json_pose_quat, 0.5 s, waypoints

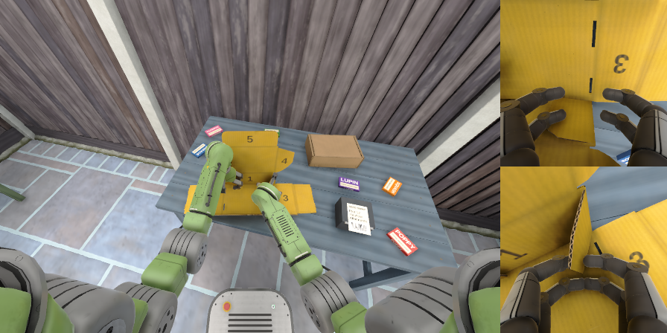R 548 -81 792, 55 -12 -83, -38 -92 -12, 0, tips 18 -8 130, 18 7 128, -18 6 128, -18 -5 128. L 570 102 819, 14 -1 -99, 0 100 -1, 50, tips 18 33 132, 18 -33 132, -18 -33 132, -18 33 132. Base. Head 0 52. Camera 104 0 1552, 62 0 -79, 0 -100 0
{"right": {"position": [0.548, -0.081, 0.792], "rotation": [0.000, -0.935, 0.201, -0.293], "gripper": 0.000, "thumb": [0.018, -0.008, 0.130], "index": [0.018, 0.007, 0.128], "middle": [-0.018, 0.006, 0.128], "ring": [-0.018, -0.005, 0.128]}, "left": {"position": [0.570, 0.102, 0.819], "rotation": [0.068, 0.000, 0.998, -0.005], "gripper": 0.050, "thumb": [0.018, 0.033, 0.132], "index": [0.018, -0.033, 0.132], "middle": [-0.018, -0.033, 0.132], "ring": [-0.018, 0.033, 0.132]}, "base": [0.000, 0.000, 0.000], "head": [-0.001, 0.908]}

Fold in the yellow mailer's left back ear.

{"right": {"position": [0.545, -0.081, 0.778], "rotation": [0.001, -0.936, 0.198, -0.289], "thumb": [0.018, 0.006, 0.120], "index": [0.018, -0.013, 0.115], "middle": [-0.018, -0.012, 0.115], "ring": [-0.018, 0.013, 0.115]}, "left": {"position": [0.489, 0.159, 0.893], "rotation": [-0.009, 0.004, 0.973, -0.231], "gripper": 0.078, "thumb": [0.018, 0.048, 0.147], "index": [0.018, -0.047, 0.147], "middle": [-0.018, -0.049, 0.148], "ring": [-0.018, 0.047, 0.147]}}
